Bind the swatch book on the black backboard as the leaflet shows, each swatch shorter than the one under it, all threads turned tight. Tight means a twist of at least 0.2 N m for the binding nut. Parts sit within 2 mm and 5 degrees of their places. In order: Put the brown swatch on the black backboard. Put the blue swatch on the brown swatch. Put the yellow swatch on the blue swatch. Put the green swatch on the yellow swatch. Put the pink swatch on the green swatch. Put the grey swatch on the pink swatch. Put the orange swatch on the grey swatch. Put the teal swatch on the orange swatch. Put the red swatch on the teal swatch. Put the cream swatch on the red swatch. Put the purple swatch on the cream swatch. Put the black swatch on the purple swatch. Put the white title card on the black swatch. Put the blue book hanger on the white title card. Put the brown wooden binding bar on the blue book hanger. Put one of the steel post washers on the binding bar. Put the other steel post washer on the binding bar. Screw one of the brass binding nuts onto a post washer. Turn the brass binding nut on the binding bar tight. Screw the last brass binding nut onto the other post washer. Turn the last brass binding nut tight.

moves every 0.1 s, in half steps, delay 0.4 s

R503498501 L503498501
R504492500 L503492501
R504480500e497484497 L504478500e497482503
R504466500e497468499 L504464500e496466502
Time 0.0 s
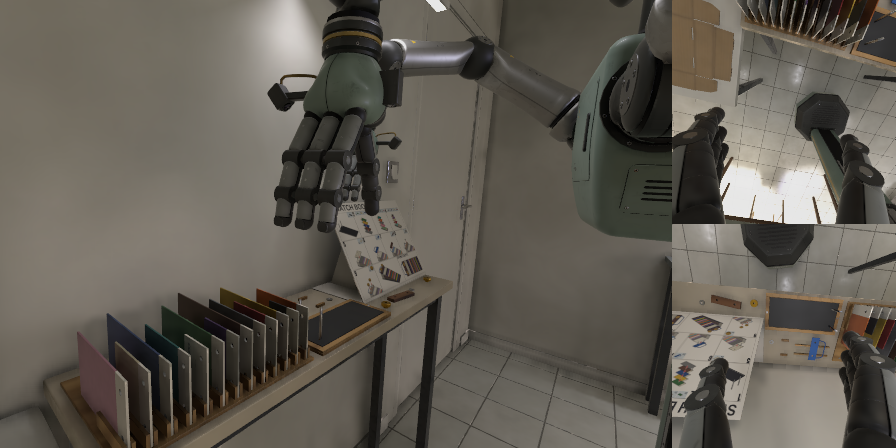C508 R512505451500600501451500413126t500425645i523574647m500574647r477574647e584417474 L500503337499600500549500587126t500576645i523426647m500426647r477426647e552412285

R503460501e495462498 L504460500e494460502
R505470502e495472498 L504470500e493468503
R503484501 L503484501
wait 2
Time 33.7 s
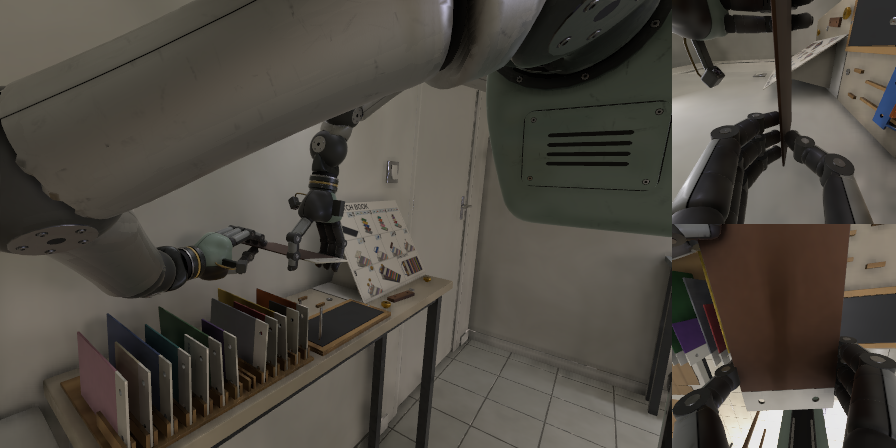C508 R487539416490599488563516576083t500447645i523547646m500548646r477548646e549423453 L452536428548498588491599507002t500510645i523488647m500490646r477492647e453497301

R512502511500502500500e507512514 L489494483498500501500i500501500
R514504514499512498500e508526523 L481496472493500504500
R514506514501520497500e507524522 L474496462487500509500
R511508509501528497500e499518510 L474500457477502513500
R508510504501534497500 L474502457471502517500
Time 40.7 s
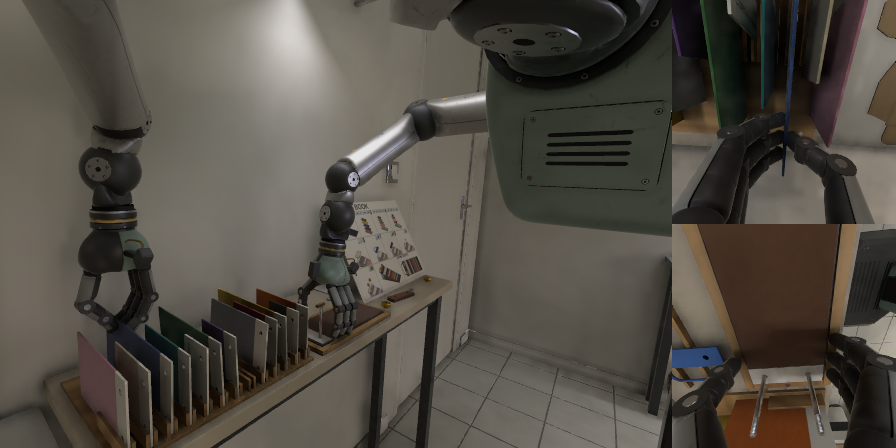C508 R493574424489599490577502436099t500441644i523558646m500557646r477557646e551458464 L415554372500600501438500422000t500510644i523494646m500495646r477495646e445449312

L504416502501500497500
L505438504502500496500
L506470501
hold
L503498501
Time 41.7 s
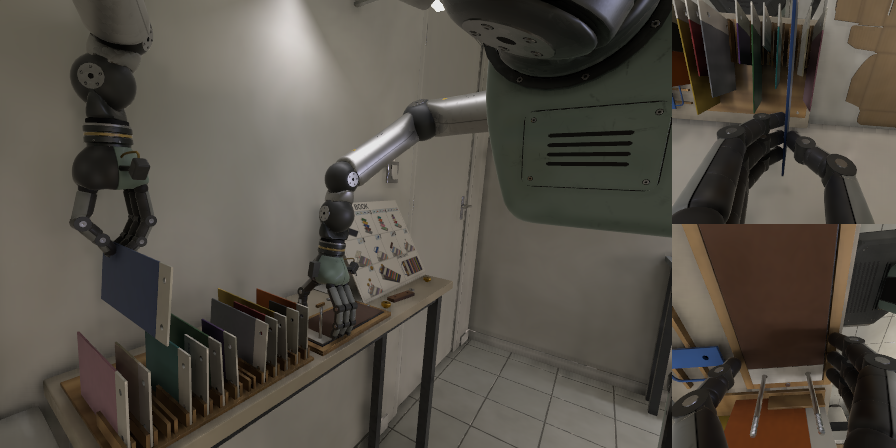C508 R493574424489599490577502436099t500440644i523558647m500557646r477557646e551458464 L415525373501600502438502422000t500510644i523494646m500495646r477495645e447434308

hold
R503482501499498503500t500498500i500501501m500503500r500503500 L511500509507500496500
R503458501499494503500t500496501i500503501m500505501r500505501 L518502519512500489500
R501426497502486503500i500505500 L526504528520500484500
R499404496503476505500t500497500m500502500 L532506536527500479500
R499392496503470505500t500499500i500502499e512424497 L536508539530500477500
R499390496504466502500e516418494 L537508540530500477500
R498392494502464503500e518422490 L535508541529500475500
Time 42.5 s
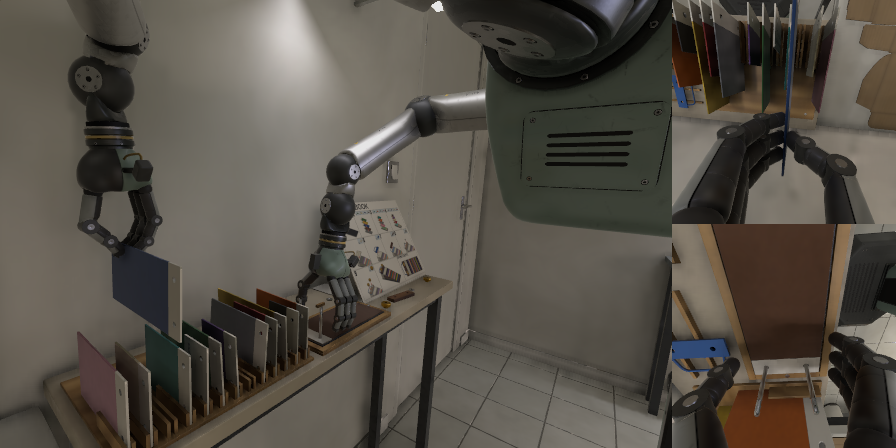C508 R493568424489599490579503439105t500438645i523559647m500561647r477561646e552456465 L418526376507599508438511422000t500510644i523494646m500495646r477495645e447436306

R499394496502464503500e519430489 L536510543531500474500
R499408498502466503500 L536510543532500476500
R499430496502466503500 L536510543532500476500
R499460496502464503500 L536510543532498476500
R498484494503462505500 L536510543530498477500
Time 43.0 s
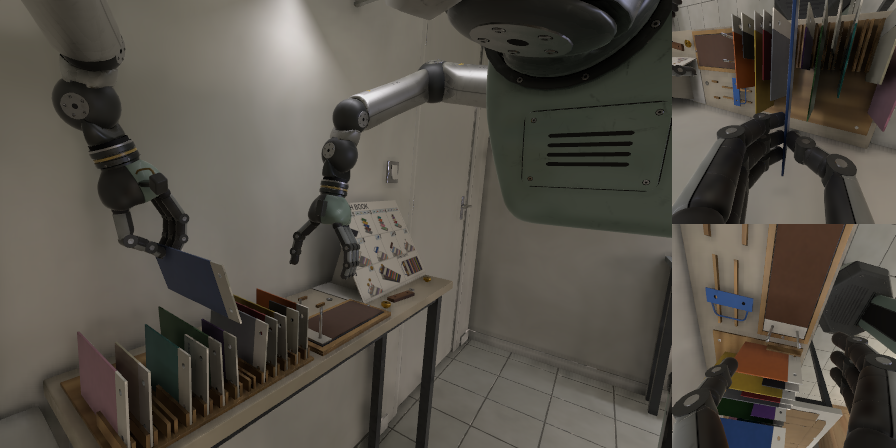C508 R492539422487599489593508465108t500436645i523562647m500562647r477563647e557435465 L427528388528590535444544430000t500510644i523494646m500495646r477495645e445445300

R497496495503462505500 L539510544529500475500
R498498497503464505500 L541510547531500474500
R501498497503464505500 L542510549532500476500e503556508
R501498494503464505500 L542510549532500476500
R501496494503462505500 L543510550532500476500
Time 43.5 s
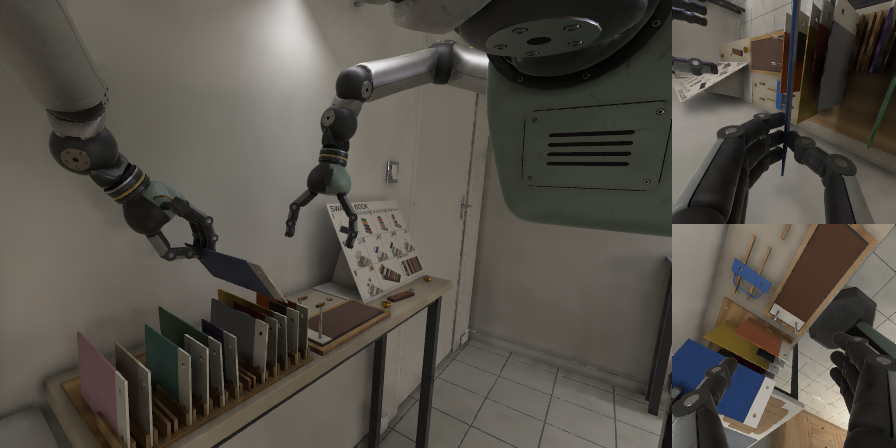C508 R491526421488599488599512500108t500436645i523562646m500562647r477563647e560424463 L437531400545568558458573446000t500510644i523494646m500495646r477495645e445458295

R499498496502462503500 L543514550530498477500
R498498497502464503500 L545512552530498477500
R499500496503464505500e493490486 L542510549529500475500
R501502497503464505500 L534508540525500480500
R501504497503464505500 L525504527518498488500
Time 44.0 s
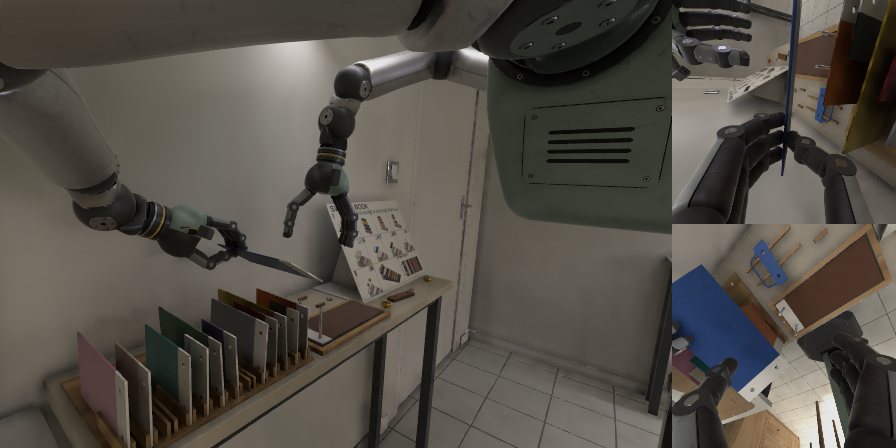C508 R490525420488598487593516534108t500436645i523562646m500562647r477563647e559422461 L447534414558537573477593471000t500510644i523494646m500495646r477495645e446474297

R501506497503464505500 L514500514
R501506494503466505500
R501504497502474503500 L503498501
R501504497501482502500 Lm500514493
R502502499501490502500
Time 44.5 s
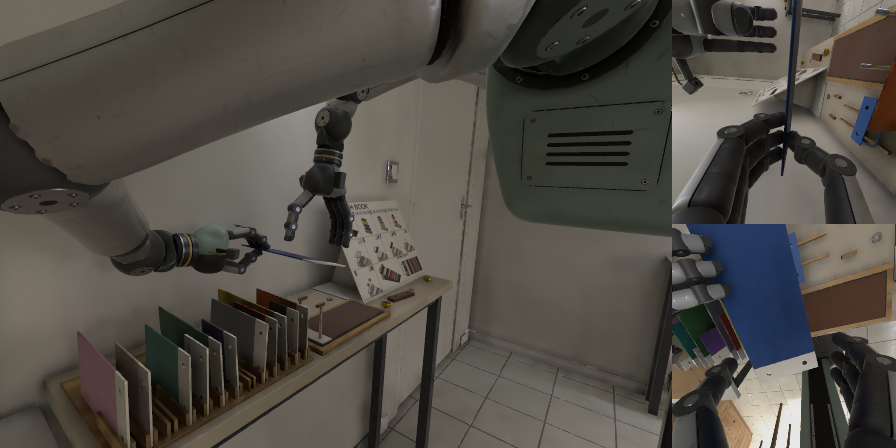C508 R489527419489598486574517565108t500436645i523562646m500562647r477563647e558420458 L456536424562511578493599491000t500510644i523494646m500495646r477495645e450491303

hold
hold
hold
hold
hold
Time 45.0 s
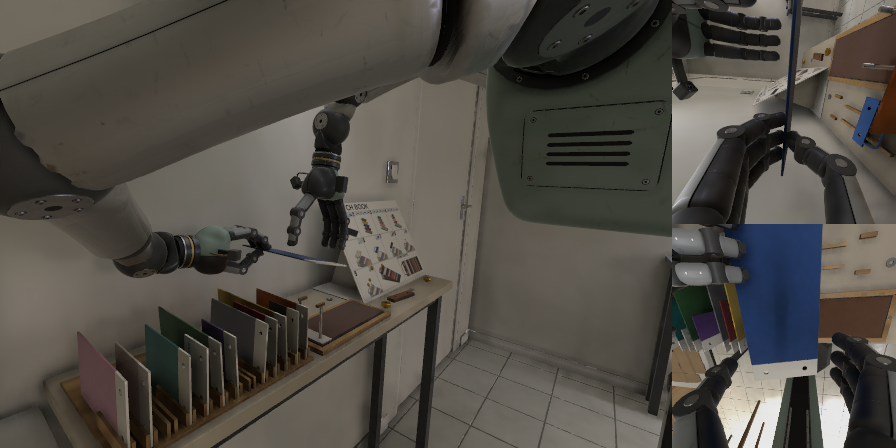C508 R488528418490599486561517578108t500436645i523562646m500562647r477563647e556419456 L456536425561511578493599492000t500510644i523494646m500495646r477495645e451492303

R502514499495500503500r500499500
R499532496492500506500
R498546494492502506500
R497548492493502504500t500502500i500498500m500498500
R498540494t500505500i500495500m500495500r500496500
R501526494i500495500m500495500
R502510496t500504500i500495500m500495500r500496500
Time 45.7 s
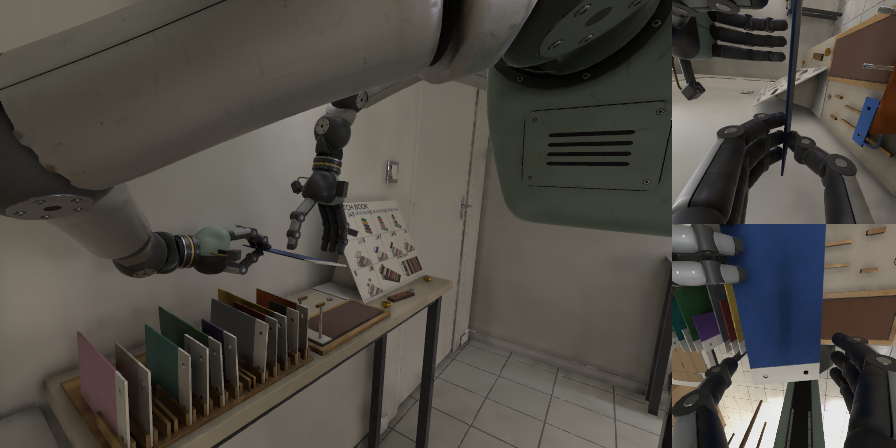C508 R488531417488598483560521577108t500436645i523562646m500562647r477562647e556422459 L456536425561511578493599492000t500510644i523494646m500495646r477495645e451492303

Rt500503500i500495500m500495500r500496500
Rr500496500
Rt500503500i500494500m500495500r500496500
Rt500503500i500494500m500495500r500496500
Rt500504500i500494500m500495500r500496500
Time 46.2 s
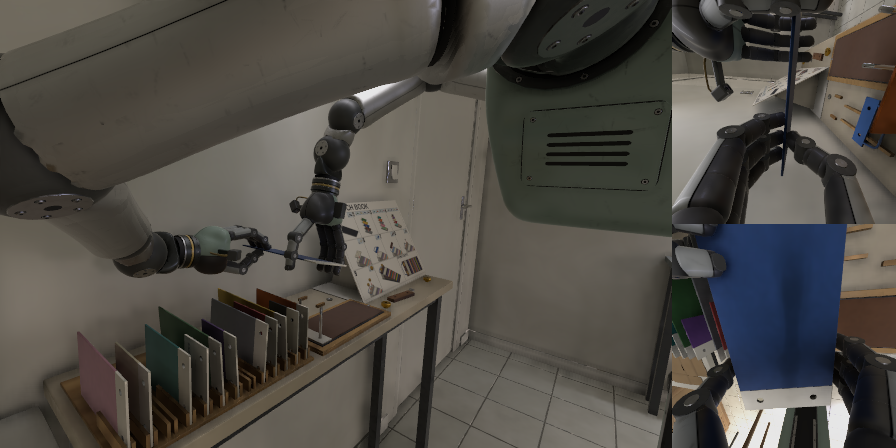C508 R487541416486597480561524576099t500440645i523557646m500557647r477558647e554429460 L456536425561511578493599492000t500510644i523494646m500495646r477495645e451492303

Rt500499500i500499500m500495500r500496500
Rm500499500r500495500
Rr500495500
Rm500501500r500495500
Rt500509500i500497500m500496500r500499500
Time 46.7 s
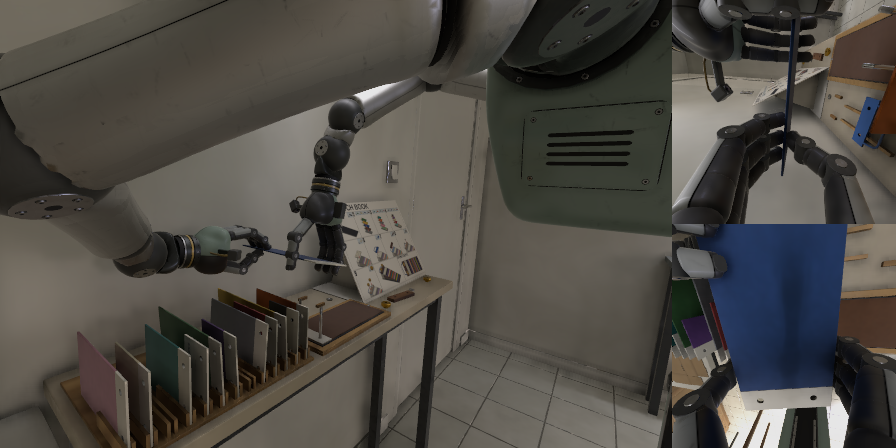C508 R487540416486597480561524576089t500443645i523550646m500550646r477552647e554429460 L456536425561511578493599492000t500510644i523494646m500495646r477495645e451492303

Rt500519500i500492500m500491500r500495500
Rt500528499i500487500m500487500r500490500
Rt500528499i500486500m500486500r500486500
Rt500527499i500485500m500484500r500484500
Rt500526498i500485500
Rr500486500
Rt500527498m500486500
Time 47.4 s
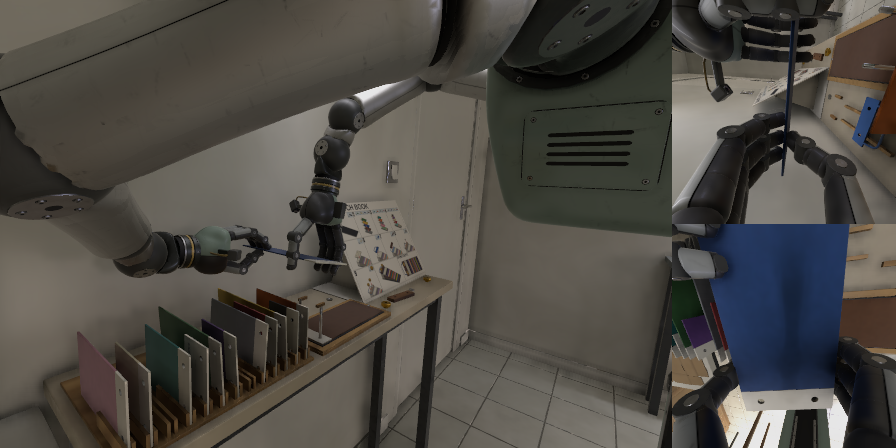C508 R487540416486597480561524576084t500447645i523548646m500548646r477549646e554429460 L456536425561511578493599492000t500510644i523494646m500495646r477495645e451492303

Lt500490496i500505498m500508497r500505498
Lt500501500i500501500m500501500r500501500
Li500499500m500499500r500499500
hold
Lt500500499i500499499m500499499r500499499
Li500499500m500499500r500499500
Lt500504500i500495500m500495500r500495500
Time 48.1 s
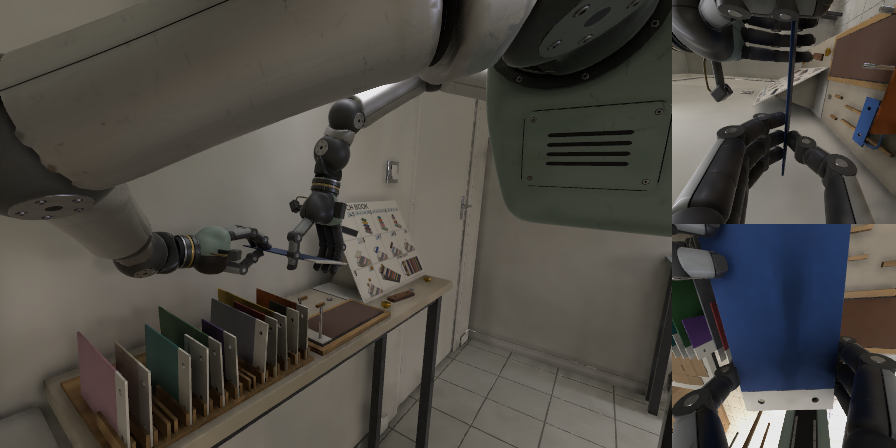C508 R487540416486597480561524576082t500447644i523547646m500547646r477547646e554429460 L456536425561511578493599492000t500511644i523493646m500494647r477494646e451492303

Lt500506500i500494500m500492500r500493500
Lt500507501i500494501r500493501
Lt500504501
R504500502 L499496496t500503501i500496501m500496500r500496501
R510502508 L494494487t500501500
R513504513499506498500 L488494479497500502500t500499500
R514506514501516497500 L486494476492500506500t500499500
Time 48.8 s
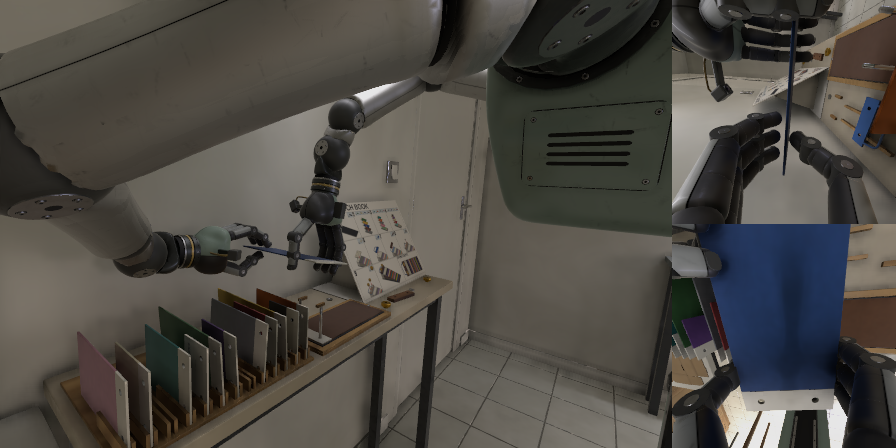C508 R487540416486597480561524576082t500447644i523547646m500547646r477547646e554429460 L456536425561511578493599492012t500517644i523487646m500487646r477488646e451492303

R513508513502526496500e501502502 L490496478485500513500
R510510508501532494500 L498500482475502520500
R507508503501536494500 L502504484471500525500e481438501
R505510504501538494500 L504504488469500526500
R508510504501536494500 L504506488468500524500
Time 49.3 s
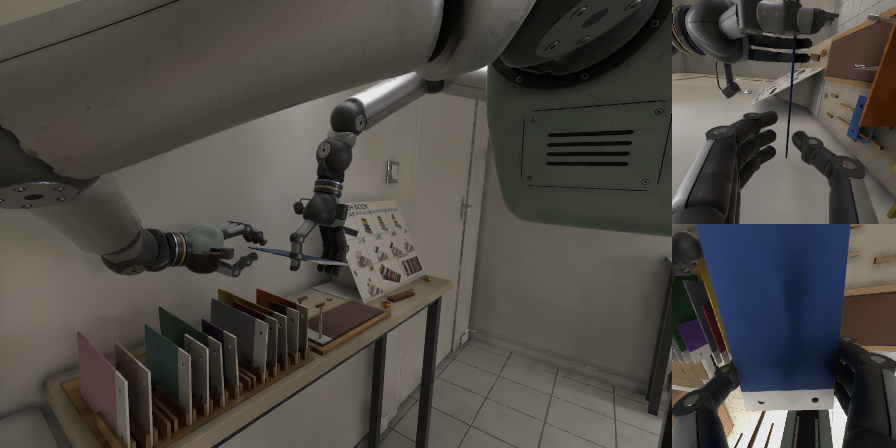C508 R489542418486597481565523572082t500447644i523547646m500547646r477547646e555430462 L453535421561514578492599489017t500518645i523484647m500483647r477484647e450489300

R508508504501536494500 L504506488468500524500
R505508504501536494500 L504504488469502526500
R505510504503538493500 L505504489469502526500
R508508504502536492500 L505506489470500523500
R505508504501536494500 L505508489470500523500
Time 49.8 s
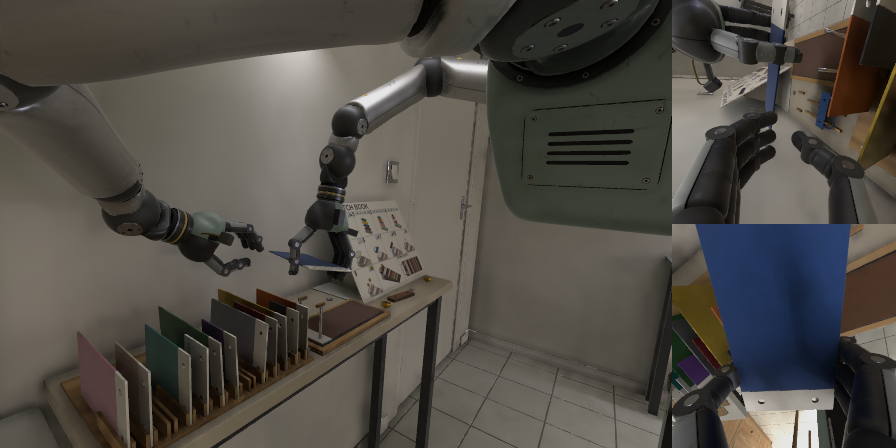C508 R490545420486598487586518547082t500447644i523547646m500547646r477547646e554432462 L452537417555546570472589464017t500518645i523484647m500483647r477484647e446474299

R505510504501536494500 L505508489469500526500
R508510504501536494500 L505508489469500526500e500456550
R508508504501536494500 L505510489468500524500
R505508504501536494500 L506510491468500524500
R505510504503536493500 L507512488468500524500
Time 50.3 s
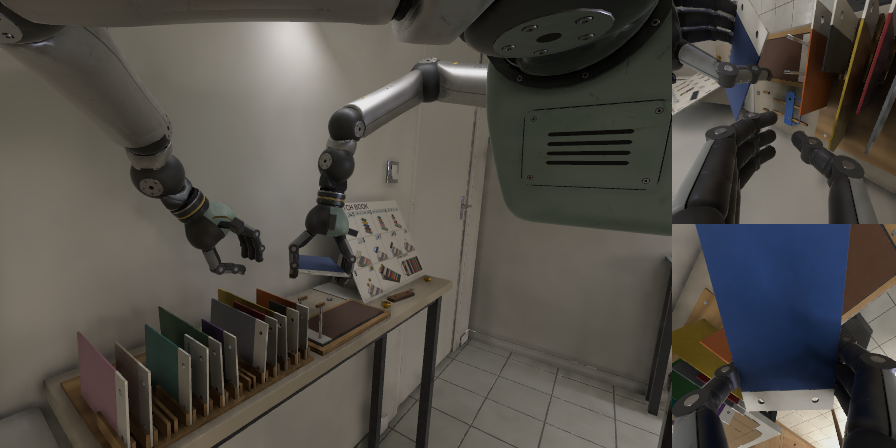C508 R491548421489599492598512514082t500447644i523547646m500547646r477547646e552436462 L452540413541574553454567441017t500518645i523484647m500483647r477484647e444463305

R505510504503538493500e486510490 L505512489469502526500
R505508504501538494500 L505512489469500526500
R508508504500536493500 L506512491471500525500
R508508504500536493500 L506512491473500521500
R505510504501536494500 L504508492480500516500
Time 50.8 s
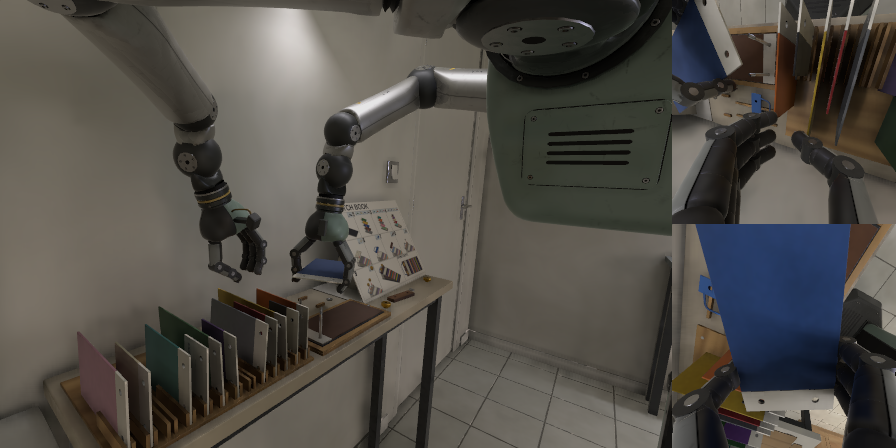C508 R492551423492600497598507480082t500447644i523547646m500547646r477547646e550440461 L453544410522593528443536426017t500518645i523484647m500483647r477484647e445453319

R504516502501530494500 L503504493488500511500
R504528499502522496500 L502500496493500504500
R503534501503514498500
R503532501
R502520499
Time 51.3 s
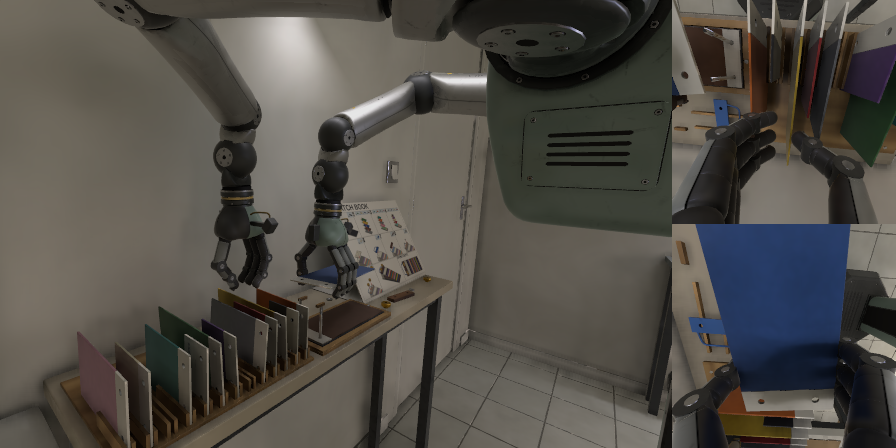C508 R493554424498600499585501447082t500447644i523547646m500547646r477547646e548443460 L453548407503600503438504422017t500518645i523484647m500483647r477484647e450448336

R503508498
hold
hold
hold
hold
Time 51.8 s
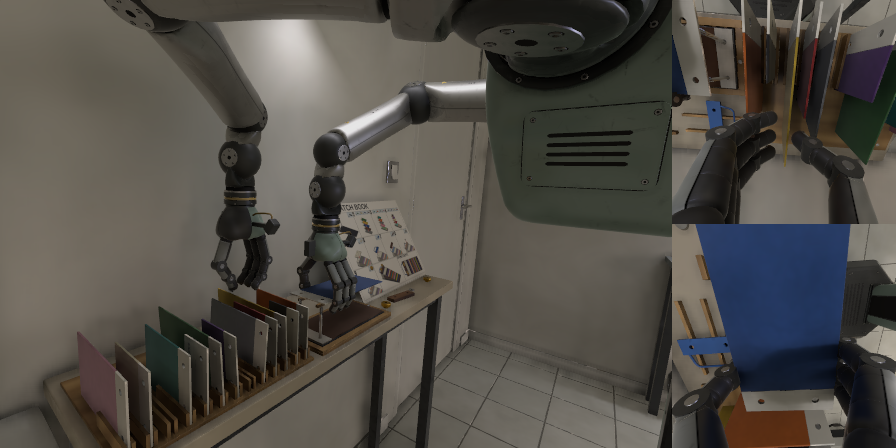C508 R493561424500600500578500437082t500447644i523547646m500547646r477547646e546449459 L453548406501600500438501422017t500518645i523484647m500483647r477484647e451448338

hold
L502500499
L501500497
hold
hold
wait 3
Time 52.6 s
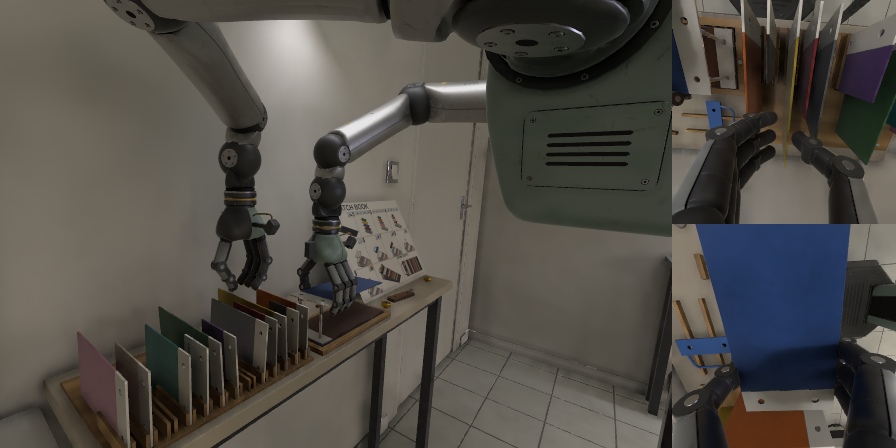C508 R493562424500600500578500438082t500447644i523547646m500547646r477547646e546450459 L453548406501600500438501422017t500518645i523484647m500483647r477484647e451448338

hold
R500500500 L502500499
R500504500503500501500 L503504498
R500506500504502502500 L502508496
R500506500504502502500 L501508494
R503506501 L501508494
R503508501503500501500 L502508496501500502500
R503510501 L501508497
R502508499
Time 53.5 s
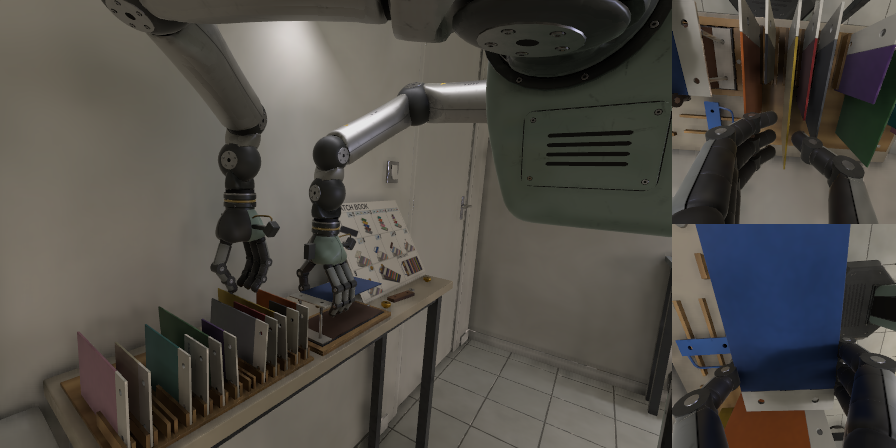C508 R493563425499600502578502437082t500447644i523547646m500547646r477547646e545450458 L453549406501600500438501422017t500518645i523484647m500483647r477484647e450449338

R502506499
hold
hold
R502498499
hold
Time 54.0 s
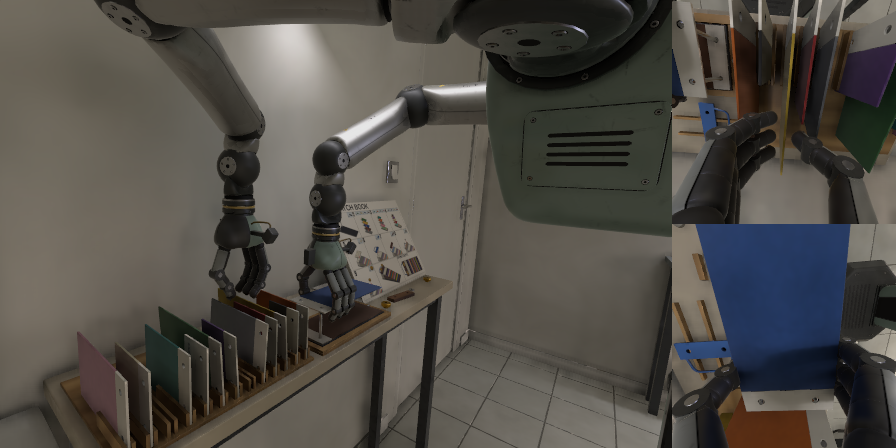C508 R493565425499600503578503437082t500447644i523547646m500547646r477547646e544452458 L452552405500600501438501421017t500518645i523484647m500483647r477484647e450450337

R502500499497500502500 L503502498
R502506499492500506500 L503510498
R502514499486500512500 L503518501t500498500i500503500m500502500r500503500e503508512
R502522499481500515500 L503518501t500495500i500506500m500505500r500505500
R503524501480500516500t500518500i500491500m500491500r500491500 L503512501r500505500
R503518501488500511500t500504500i500498500m500498500r500498500 Lt500495500i500506500m500505500r500506500
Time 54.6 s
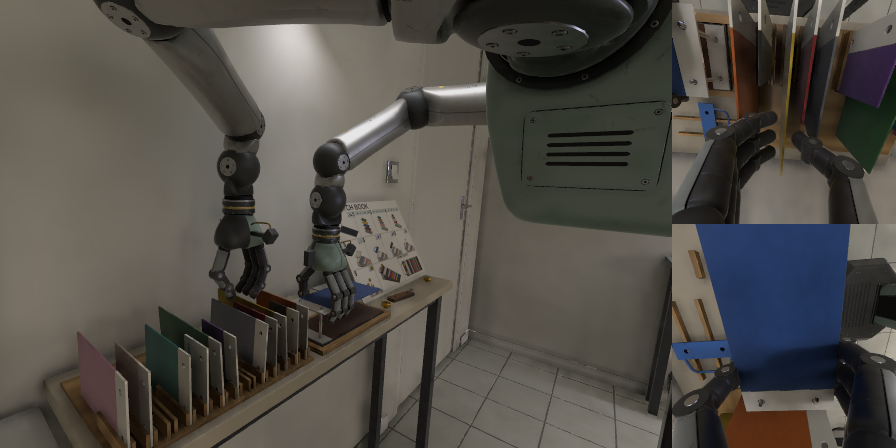C508 R493566425497600501578503437082t500447644i523547646m500547646r477547646e544452458 L452552405500600501438501422017t500518645i523484647m500483647r477484647e450450337

R502508499496500505500t500499500i500501500m500501500r500501500 L502500499t500495500i500506500m500505500r500506500
Lt500495500i500506500m500505500r500506500
R502500499 Lt500495500i500505500m500505500r500505500
R503500498t500501500i500501500m500501500r500501500 Lt500501500i500501499m500505500r500501499
Rt500498500i500503500m500503500r500503500 Lt500494497i500505498m500502499r500504498
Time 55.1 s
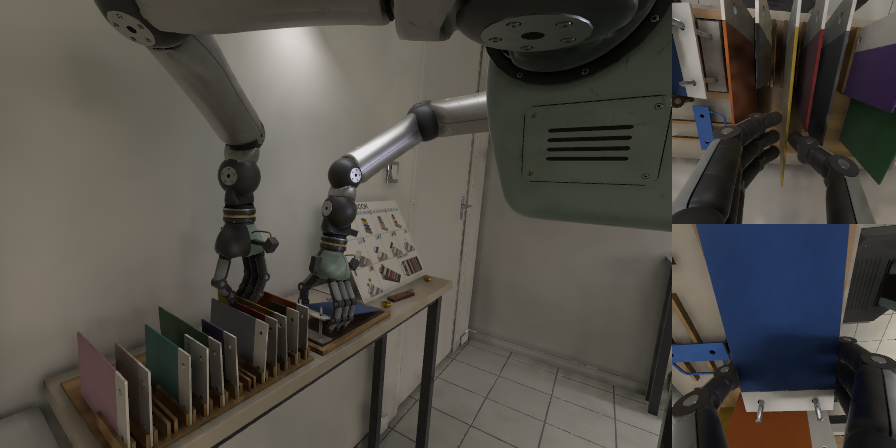C508 R493572424486598488577503437085t500445644i523548646m500548646r477548646e553458466 L452556405500600501438501422007t500513645i523490647m500488647r477490647e450452338

R503502498t500494500i500509500m500509500r500509500 Lt500485493i500509496m500506497r500509496
R503502498t500494501i500510501m500510501r500510501 Lt500477487i500513494m500510494r500512494
Rt500496501i500506501m500506501r500506501 Lt500477487i500513494r500512494
Rt500502501i500499500m500499500r500498500 Li500514494m500510495r500513494
R502492499502500499500t500501500i500499500m500499500r500499500
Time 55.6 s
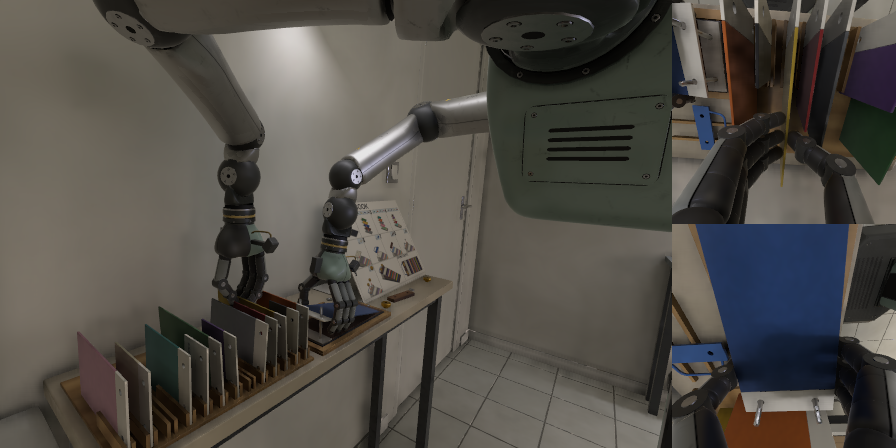C508 R493572424486598488577503437090t500443644i523551646m500551646r477551646e554459467 L452556405500600501438501422000t500511645i523493647m500493647r477493647e450452338

R502480499504500495500t500497500i500503500m500503500r500503500 L502494499
R502462499511500488500i500506500m500506500r500506500 L501482497
R502452499515498483500t500497500e457454461 L501462497
R500456500515500483500i500502500m500502500e459462460 L501434497
R500468500511500488500e473474470 L503412498
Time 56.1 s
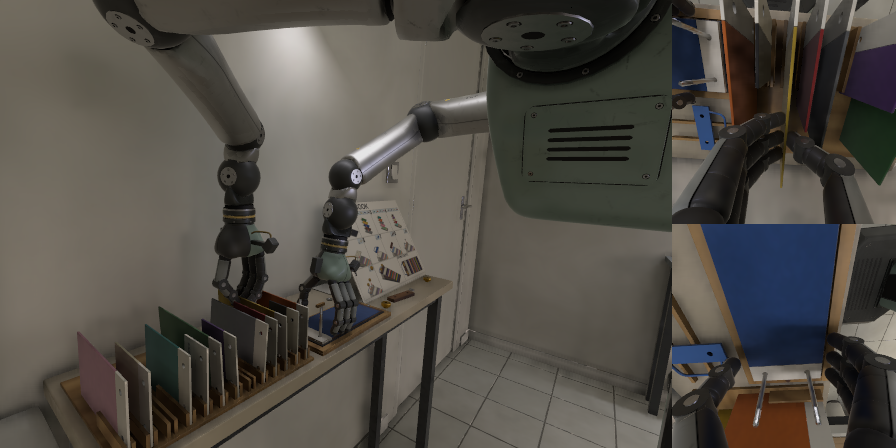C508 R493572424487599489577503437099t500440645i523557647m500557647r477557647e554459466 L452556405500600501438501421000t500509644i523494647m500494646r477494646e450452338

R503482501506500494500e484490484 L503396501e513428494
R506494501 L504400499499500498500e516422494
L504416502502500499500e513440494
L504450499501500497500e508468494
L500474500501500497500e507482500
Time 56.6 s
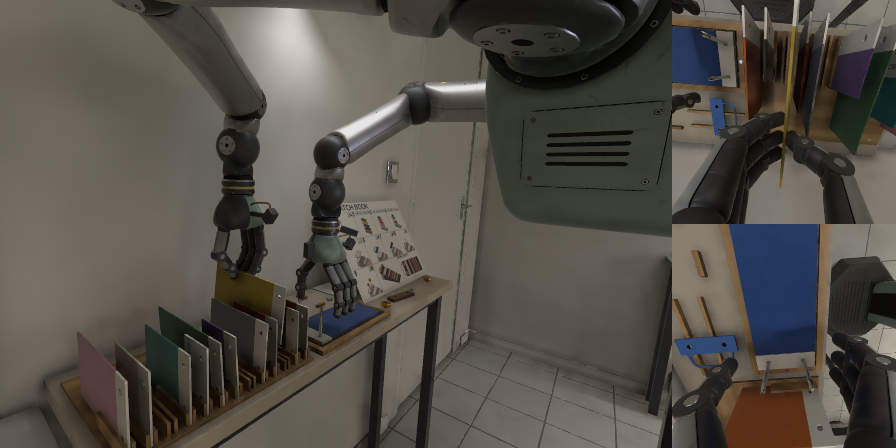C508 R493562424499600499578500437108t500436645i523562647m500562647r477562647e546449459 L452541405500600501438501421000t500509644i523494647m500494646r477494646e450445335

hold
hold
hold
hold
hold
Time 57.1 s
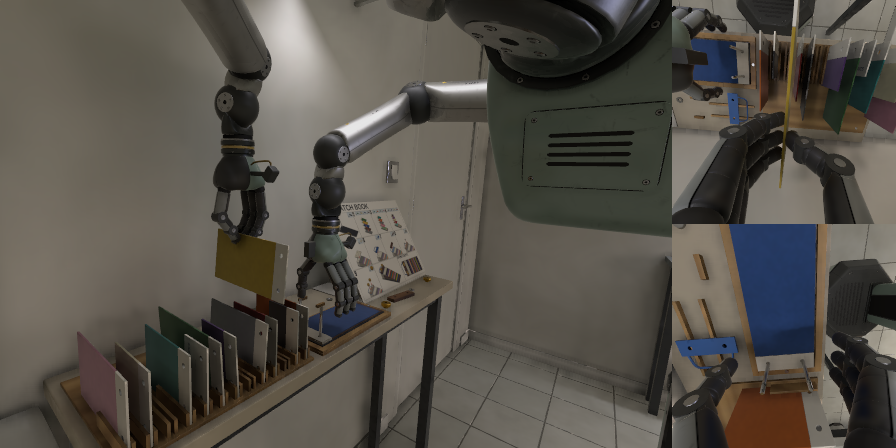C508 R493562425500600500578500437108t500436645i523562647m500562647r477562647e545449459 L452525405502600502438503422000t500509644i523494647m500494646r477494646e453431333

hold
R502482499500498500500 L504500499507500496500
R502462499500494500500 L506502501513500491500i500515492
R499438496501484502500 L507504503520500484500
R498422494499476503500 L506506506527500479500
R498418494499470503500 L506508506530500477500
R498418494501464504500e517440496 L509508506532500476500
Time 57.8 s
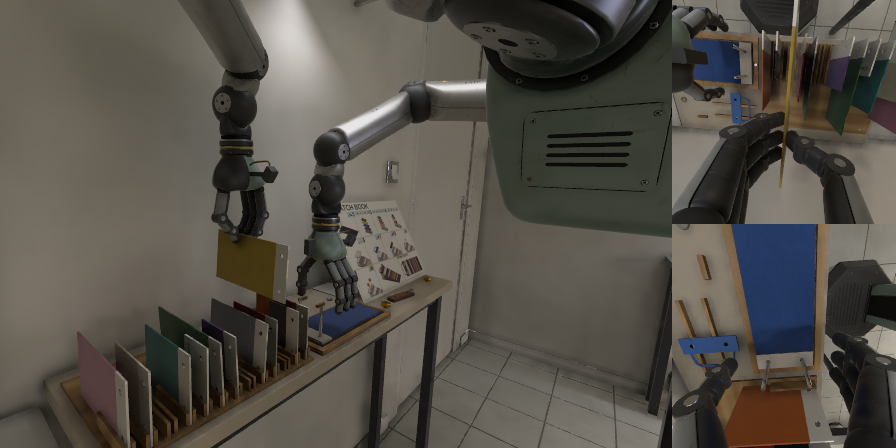C508 R493559425500600499578500438108t500436645i523562647m500562647r477562647e546448459 L453525406504600506438507422000t500509644i523494647m500494646r477494646e452431331

R498418494501464504500e517440493 L509508506529500475500
R498422494498464504500e520448494 L509508506529500475500
R499438496498464504500 L510510508530500477500
R499454496501464504500 L508510509532500476500
R498474494501462504500 L508510509532500476500
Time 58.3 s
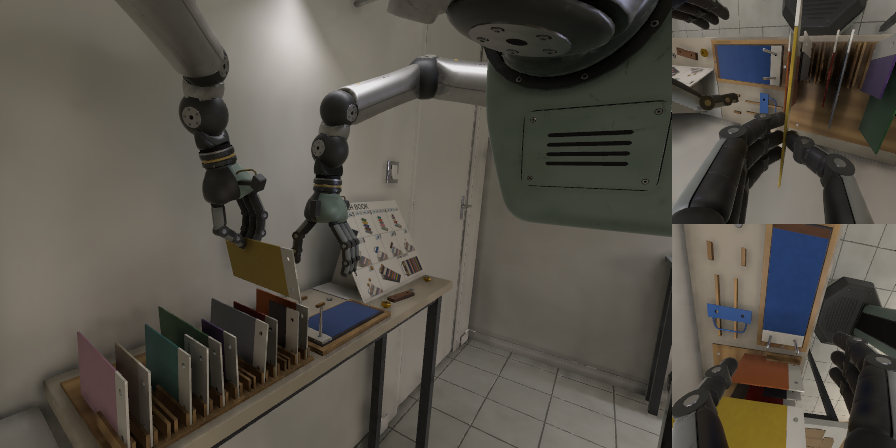C508 R492538423497600499592503461108t500436645i523562647m500562647r477562647e550434459 L454527408524592530443539428000t500509644i523494647m500494646r477494647e446441315

R498490494498462504500 L507510507530500477500e500550464
R499496496498464504500 L511510509529500475500e504546473
R501496497501464504500 L513510513531500474500e504552478
R499496496501464504500 L514510514530498477500e507556481
R500498493499464506500 L514510514530498477500e506558491
